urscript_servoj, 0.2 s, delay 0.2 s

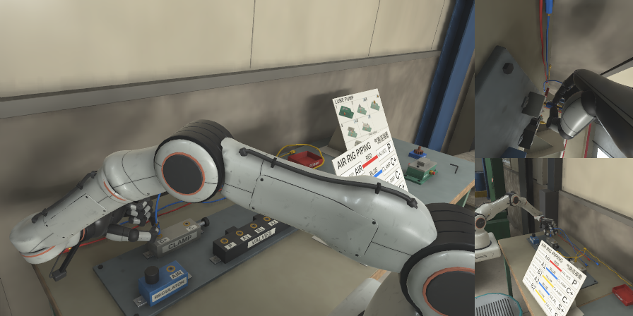R joints -30 71 59 -106 118 21, 661 74 81, -45 -82 -36, 86 -50 7, 0, tips 24 53 153, 26 81 155, 8 57 91, -14 61 80, -31 59 73. Torso joints 579. Base. Camera 3 441 627, 66 -63 -42, -67 -74 5
servoj([-0.5243, 1.2449, 1.0245, -1.8436, 2.0590, 0.3582])
rq_move(255)
set_thumb([0.024, 0.053, 0.153])
set_index([0.026, 0.081, 0.155])
set_middle([0.008, 0.057, 0.091])
set_ring([-0.014, 0.061, 0.080])
set_little([-0.031, 0.059, 0.073])
set_torso([0.579])
set_base([0.000, 0.000, 0.0000])

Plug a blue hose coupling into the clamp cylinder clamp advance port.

servoj([-0.5304, 1.2750, 1.0123, -1.8858, 2.0848, 0.3873])
set_thumb([0.028, 0.073, 0.143])
set_index([0.030, 0.063, 0.144])
set_middle([0.008, 0.057, 0.090])
set_ring([-0.014, 0.062, 0.079])
set_little([-0.030, 0.059, 0.072])
